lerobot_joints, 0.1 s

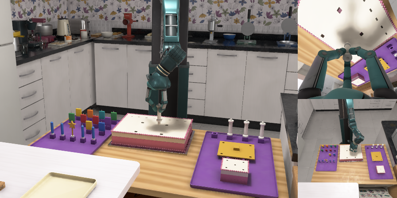R joints -5 26 79 -40 -103 -98, 524 -27 164, 0 2 -100, -5 100 2, 10, tips 0 -13 151, 11 7 151, -12 7 151. Torso joints 840. Base. Camera 1989 38 653, -95 -7 -29, -8 100 1
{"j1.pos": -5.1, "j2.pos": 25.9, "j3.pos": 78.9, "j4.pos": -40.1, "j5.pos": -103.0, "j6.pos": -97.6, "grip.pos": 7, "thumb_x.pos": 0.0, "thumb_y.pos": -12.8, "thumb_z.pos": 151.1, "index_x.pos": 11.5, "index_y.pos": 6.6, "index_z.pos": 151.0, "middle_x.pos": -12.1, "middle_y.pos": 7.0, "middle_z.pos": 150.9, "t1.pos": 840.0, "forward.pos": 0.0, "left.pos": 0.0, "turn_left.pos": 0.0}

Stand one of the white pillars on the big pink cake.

{"j1.pos": 1.1, "j2.pos": 30.4, "j3.pos": 71.4, "j4.pos": -40.1, "j5.pos": -100.9, "j6.pos": -95.7, "grip.pos": 0, "thumb_x.pos": 0.0, "thumb_y.pos": 0.3, "thumb_z.pos": 144.1, "index_x.pos": -4.6, "index_y.pos": -2.4, "index_z.pos": 140.9, "middle_x.pos": 4.9, "middle_y.pos": -3.0, "middle_z.pos": 139.9, "t1.pos": 840.0, "forward.pos": 0.0, "left.pos": 0.0, "turn_left.pos": 0.0}
